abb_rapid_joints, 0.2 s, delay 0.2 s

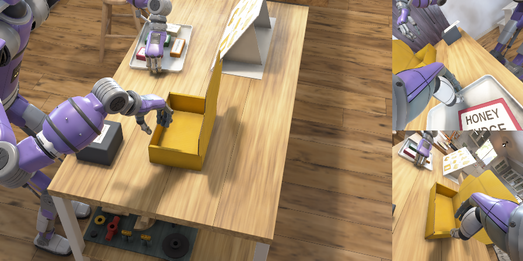R joints 94 51 -52 109 80 -68 -14, 541 -128 161, 17 1 -99, 47 88 9, 29, tips 15 25 124, 21 69 125, 4 69 125, -12 69 122. L joints 72 80 -58 109 113 -60 -70, 397 287 19, 0 0 -100, -11 99 0, 8, tips 15 -33 125, 21 -57 125, 4 -56 126, -13 -56 122. Torso joints 369. Base. Camera 863 -976 1088, -16 67 -72, 97 24 1
T_ROB_R: MoveAbsJ [94.1,50.6,-52.0,108.5,80.2,-68.1,-14.0], vmax, fine, tool0;
T_ROB_R: g_MoveTo 28.8;
T_ROB_R: Set_thumb [15.1,25.1,124.5];
T_ROB_R: Set_index [20.9,68.7,125.0];
T_ROB_R: Set_middle [4.5,69.0,124.8];
T_ROB_R: Set_ring [-12.5,69.2,121.7];
T_ROB_L: MoveAbsJ [71.9,80.3,-57.7,108.5,113.2,-59.8,-69.8], vmax, fine, tool0;
T_ROB_L: g_MoveTo 8.0;
T_ROB_L: Set_thumb [15.0,-33.4,124.6];
T_ROB_L: Set_index [20.7,-56.7,125.3];
T_ROB_L: Set_middle [3.8,-56.1,125.5];
T_ROB_L: Set_ring [-12.7,-55.8,122.3];
Set_torso [369.0];
Set_base [0.0,0.0,0.0];

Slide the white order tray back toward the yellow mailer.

T_ROB_R: MoveAbsJ [94.1,50.5,-52.0,108.5,80.1,-68.1,-14.0], vmax, fine, tool0;
T_ROB_R: g_MoveTo 28.7;
T_ROB_R: Set_thumb [15.4,25.3,124.0];
T_ROB_R: Set_index [21.0,68.6,125.0];
T_ROB_R: Set_middle [4.5,69.2,125.0];
T_ROB_R: Set_ring [-12.7,68.6,121.7];
T_ROB_L: MoveAbsJ [71.7,80.3,-57.8,108.3,113.4,-59.7,-70.2], vmax, fine, tool0;
T_ROB_L: g_MoveTo 0.0;
T_ROB_L: Set_thumb [15.0,-42.6,124.9];
T_ROB_L: Set_index [20.9,-55.0,124.9];
T_ROB_L: Set_middle [3.8,-57.1,125.5];
T_ROB_L: Set_ring [-12.6,-55.6,122.0];
Set_base [0.1,0.1,0.0];
